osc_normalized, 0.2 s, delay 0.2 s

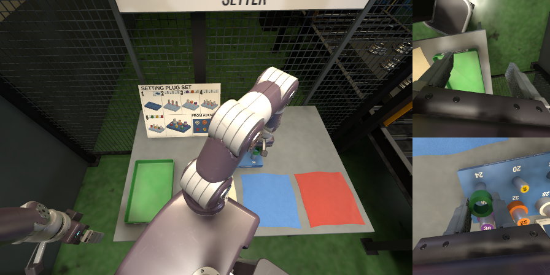R 3 -558 113, 0 -1 -100, 82 57 0, 39. L 330 96 262, 1 0 -100, 96 26 1, 94. Base. Head -57 57. Camera -22 -61 902, 29 -45 -84, -84 -54 0

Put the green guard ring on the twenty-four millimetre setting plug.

[-0.001, -0.001, -0.034, 0.000, 0.000, 0.000, 0.39, 0.000, 0.000, 0.000, 0.000, 0.000, 0.000, -1.00, 0.000, 0.000, 0.000, 0.000, 0.000]
